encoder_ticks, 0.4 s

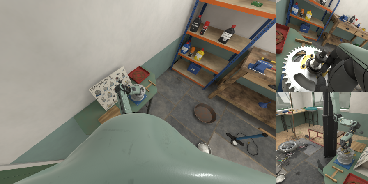R joints -14 12 84 -41 -88 90, 617 -9 142, 15 -4 -99, 26 -96 8, 5, tips 22 39 129, 24 74 131, 8 52 90, -13 48 80. Torso joints 827. Base. Head -3 58. Camera 97 -5 992, 53 -3 -85, -5 -100 0
1887,2189,3008,1576,1042,3069,5,22,39,129,24,74,131,8,52,90,-13,48,80,827,0,0,2048,2012,2709

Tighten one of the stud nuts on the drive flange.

1885,2187,3010,1576,1048,3070,5,22,39,129,23,74,131,8,52,90,-13,49,80,827,0,0,2048,2013,2708
